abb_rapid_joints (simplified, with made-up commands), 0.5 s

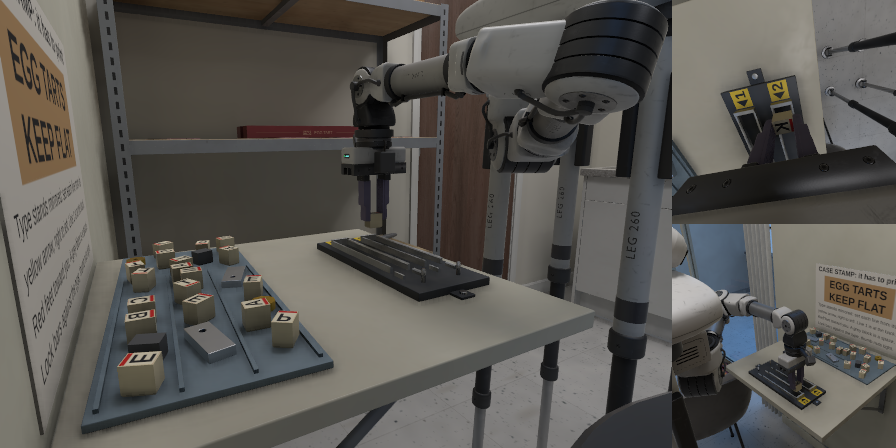R joints -54 102 73 141 70 91 1, 514 -97 67, 0 0 -100, -100 0 0, 25. Torso joints 588. Base. Camera 913 515 194, -45 -87 -20, -88 47 -2
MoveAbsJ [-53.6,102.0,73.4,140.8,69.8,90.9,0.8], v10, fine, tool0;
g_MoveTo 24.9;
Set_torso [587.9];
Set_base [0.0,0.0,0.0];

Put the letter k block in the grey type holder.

MoveAbsJ [-53.3,100.7,77.7,142.0,73.9,89.1,0.7], v50, fine, tool0;
g_MoveTo 15.0;
Set_base [0.0,-0.2,0.0];
